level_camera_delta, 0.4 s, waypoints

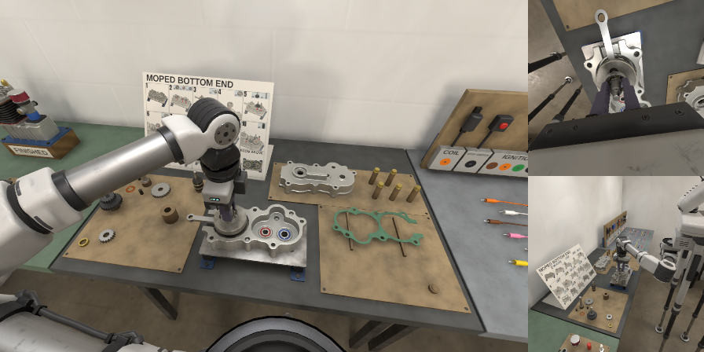R -78 432 323, 0 100 0, 13 0 99, 23. Base. Camera 1390, 0 71 71, 100 0 0

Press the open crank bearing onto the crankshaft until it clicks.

R500476500499500499500 B500500500
